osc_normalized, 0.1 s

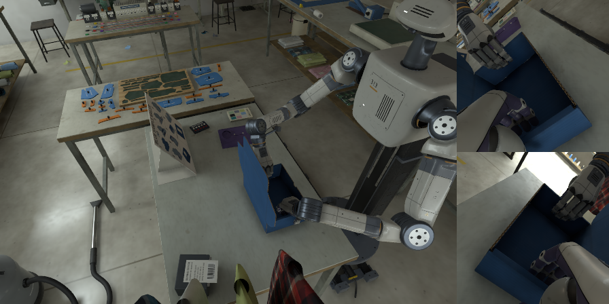R 495 -130 840, 0 -4 -100, -1 100 -4, 35, tips 15 23 124, 21 72 125, 4 72 125, -13 73 121, -28 75 109. L 488 129 838, 0 4 -100, -2 100 4, 37, tips 15 -21 124, 21 -73 125, 4 -73 125, -12 -73 122, -28 -75 109. Base. Camera 876 609 1799, -19 -68 -71, -95 30 -4

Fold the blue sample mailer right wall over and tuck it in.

[-0.008, -0.012, 0.083, 0.020, -0.002, -0.013, 0.16, 0.000, 0.000, 0.000, 0.000, 0.000, 0.000, 0.000, 0.011, -0.001, 0.000, 0.008, 0.006, 0.000, 0.008, 0.000, -0.008, 0.007, 0.080, -0.015, 0.000, 0.006, 0.15, 0.000, 0.000, 0.000, 0.000, 0.000, 0.000, 0.000, -0.007, 0.001, 0.000, 0.000, 0.000, 0.000, -0.009, 0.000, 0.000, 0.000, 0.000]
